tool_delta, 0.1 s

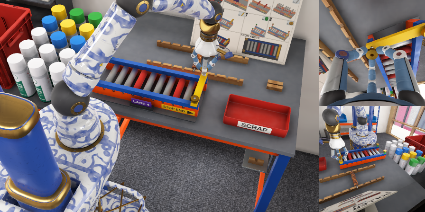R 163 959 1033, -1 100 0, -93 -1 -36, 25, tips 0 -20 146, 18 10 146, -17 11 146. Base. Camera 1077, -1 75 66, 100 1 0

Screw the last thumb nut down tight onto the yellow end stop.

R501499505500500500485t500505498i494496497m506497498 B500500500
